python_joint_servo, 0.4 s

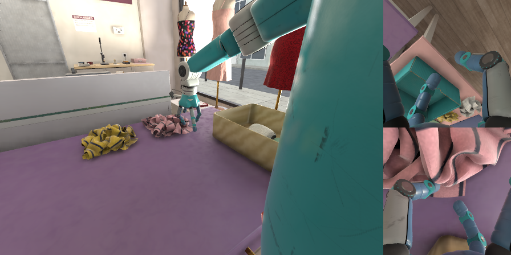R joints 58 66 -85 41 110 -62 117, 485 -633 835, 4 -2 -100, -70 -72 -1, 28, tips 0 -21 123, 96 0 108, 0 20 123, -96 0 108. L joints 68 77 -38 144 111 -101 65, 267 266 1102, 1 1 -100, -94 33 -1, 30, tips 0 22 123, 95 0 110, 0 -21 123, -93 0 111. Torso joints 490. Base. Head -58 25. Camera 125 -78 1116, 48 -77 -42, -85 -53 0
right.servo_j([1.008, 1.149, -1.487, 0.709, 1.912, -1.083, 2.036])
right.gripper.move(0.028)
right.move_thumb(0.000, -0.021, 0.123)
right.move_index(0.096, 0.000, 0.108)
right.move_middle(0.000, 0.020, 0.123)
right.move_ring(-0.096, 0.000, 0.108)
left.servo_j([1.182, 1.348, -0.664, 2.511, 1.938, -1.761, 1.135])
left.gripper.move(0.030)
left.move_thumb(0.000, 0.022, 0.123)
left.move_index(0.095, 0.000, 0.110)
left.move_middle(0.000, -0.021, 0.123)
left.move_ring(-0.093, 0.000, 0.111)
torso.move(0.490)
base.move(0.000, 0.000, 0.000)
head.move(-1.012, 0.436)

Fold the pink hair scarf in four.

right.servo_j([0.978, 1.134, -1.458, 0.678, 1.918, -1.072, 1.878])
right.move_index(0.097, 0.000, 0.109)
right.move_middle(0.000, 0.021, 0.123)
right.move_ring(-0.097, 0.000, 0.108)
left.move_index(0.097, 0.000, 0.108)
left.move_ring(-0.096, 0.000, 0.108)
head.move(-1.010, 0.437)
